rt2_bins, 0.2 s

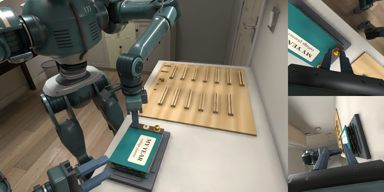R 557 -209 105, 7 99 -14, 5 -14 -99, 40. L 451 -17 73, 1 -1 -100, -81 59 -1, 22. Base. Camera 863 -327 521, -63 54 -56, 68 73 -6

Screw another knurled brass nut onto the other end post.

0 128 128 128 128 128 128 163 128 128 128 128 128 202 203 128 128 128
